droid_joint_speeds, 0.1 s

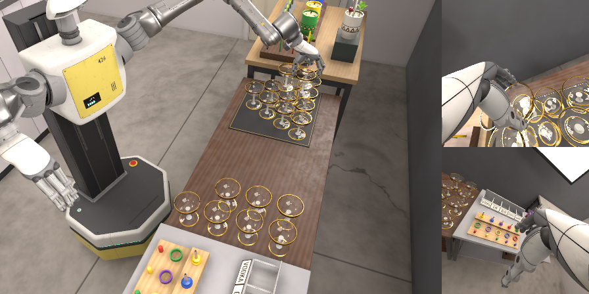R joints 74 108 -47 107 -79 76 -156, 495 -416 402, 0 0 -100, 100 0 0, 104, tips 9 -10 133, 25 112 135, 7 113 135, -11 113 131. L joints 105 87 -122 92 76 -45 65, 687 596 222, -1 0 -100, -87 -50 0, 79, tips 11 -5 134, 26 -99 135, 7 -100 135, -11 -47 60. Torso joints 588. Base. Camera 1093 -597 1043, -40 57 -72, 82 57 0

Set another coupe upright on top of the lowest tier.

[0.00, 0.00, 0.00, 0.00, 0.00, 0.00, 0.00, 0.00, 0.000, 0.000, 0.000, 0.000, 0.000, 0.000, 0.000, 0.000, 0.000, 0.000, 0.000, 0.000, -0.09, 0.02, 0.00, 0.05, -0.16, 0.11, 0.16, 0.38, 0.000, 0.000, 0.000, 0.000, 0.000, 0.000, 0.000, 0.000, 0.000, 0.000, 0.000, 0.000, 0.000, 0.000, 0.000, 0.00]
